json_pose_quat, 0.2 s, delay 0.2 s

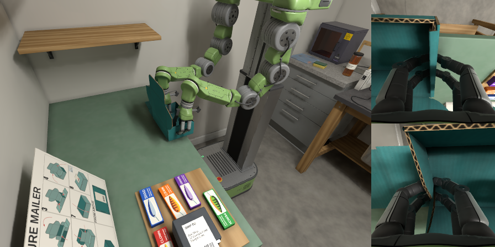R 496 -87 839, 0 -1 -100, -3 100 -1, 0, tips 17 -7 146, 18 5 144, -18 5 145, -18 -7 145. L 493 120 869, 22 3 -97, -2 100 3, 3, tips 18 9 143, 18 -10 143, -18 -10 144, -18 9 143. Base. Camera 830 804 1550, -37 -68 -64, -89 44 4
{"right": {"position": [0.496, -0.087, 0.839], "rotation": [0.000, -0.013, 1.000, -0.007], "gripper": 0.000, "thumb": [0.017, -0.007, 0.146], "index": [0.018, 0.005, 0.144], "middle": [-0.018, 0.005, 0.145], "ring": [-0.018, -0.007, 0.145]}, "left": {"position": [0.493, 0.120, 0.869], "rotation": [0.111, -0.010, 0.994, 0.016], "gripper": 0.003, "thumb": [0.018, 0.009, 0.143], "index": [0.018, -0.010, 0.143], "middle": [-0.018, -0.010, 0.144], "ring": [-0.018, 0.009, 0.143]}, "base": [0.000, 0.000, 0.000]}

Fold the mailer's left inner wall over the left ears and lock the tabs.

{"right": {"position": [0.495, -0.085, 0.835], "rotation": [-0.010, -0.017, 1.000, -0.006], "thumb": [0.018, 0.020, 0.130], "index": [0.018, -0.028, 0.122], "middle": [-0.018, -0.028, 0.122], "ring": [-0.018, 0.028, 0.122]}, "left": {"position": [0.493, 0.124, 0.872], "rotation": [0.112, -0.017, 0.992, -0.060], "gripper": 0.000, "thumb": [0.018, -0.010, 0.133], "index": [0.018, 0.012, 0.131], "middle": [-0.018, 0.021, 0.125], "ring": [-0.018, -0.020, 0.126]}}
